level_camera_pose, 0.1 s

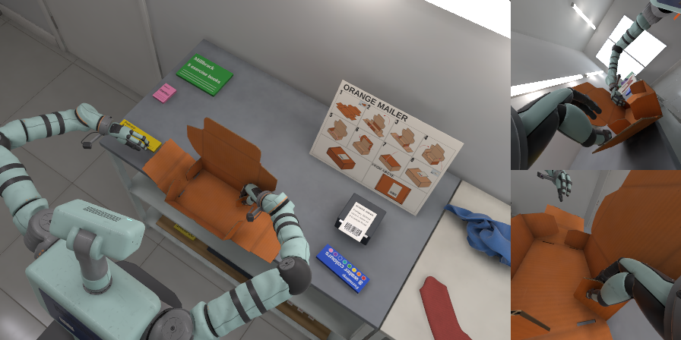R -21 1435 679, -38 92 1, -31 -14 94, 0, tips 13 36 104, 17 45 106, 3 44 104. L -355 1342 825, 64 74 -21, -70 68 24, 30, tips 12 -18 104, 18 -61 105, 3 -60 105. Base. Camera 2300, 1 87 48, 100 -1 0
R495859420462592501469486594000t500500500i500500500m500500500 L411835456564574479430568524030t500500500i500500500m500500500 B500500500

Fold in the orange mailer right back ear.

R495861420460592500470487594000t506529484i499478488m501490495 L408839457575563480439577517030
